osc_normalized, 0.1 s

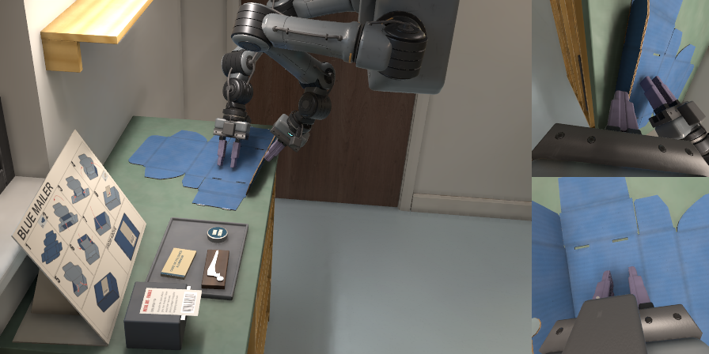R 459 14 20, 8 48 -87, 99 -15 1, 28. L 336 27 62, 56 -9 -82, 81 -13 57, 0. Base. Camera 223 1694 993, 6 -86 -51, -100 -9 3

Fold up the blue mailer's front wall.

[0.005, 0.000, 0.000, 0.000, 0.000, 0.000, 0.35, 0.036, -0.007, 0.003, 0.000, 0.000, 0.000, 1.00, 0.000, 0.000, 0.000]
